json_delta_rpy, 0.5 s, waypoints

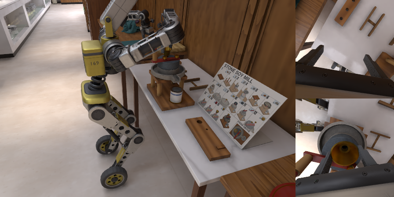R 387 -40 298, 0 1 -100, 87 49 0, 67. L 385 301 252, 24 9 -97, 34 -94 0, 110. Base. Camera -108 -1144 697, 27 80 -54, 95 -31 1

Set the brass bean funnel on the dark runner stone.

{"right": {"position": {"x": 0.0, "y": -0.2, "z": -12.0}, "grip": 0.52}, "left": {"position": {"x": -0.2, "y": 0.1, "z": 0.2}}, "base": {"forward": -0.1, "left": 0.1, "turn_left": 0.0}}
